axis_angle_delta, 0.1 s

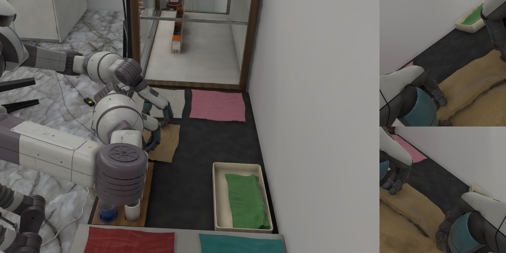R 605 -13 48, 1 0 -100, 99 -17 1, 0, tips 21 51 153, 30 66 155, 6 63 154. L 670 158 22, 0 0 -100, -95 31 0, 27, tips 21 -34 153, 30 -81 154, 6 -82 154. Base. Camera 483 -1104 927, 21 79 -58, 97 -22 5

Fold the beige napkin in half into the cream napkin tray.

right position: 0.0 0.0 0.0; thumb: 0.1 0.2 0.0; index: 0.0 -0.2 -0.1; middle: 0.0 0.0 0.0
left position: 0.0 0.0 -0.2; gripper: 2.7; thumb: 0.0 0.0 0.0; index: 0.0 0.0 0.0; middle: 0.0 0.0 0.0
base: 0.0 0.0 0.0
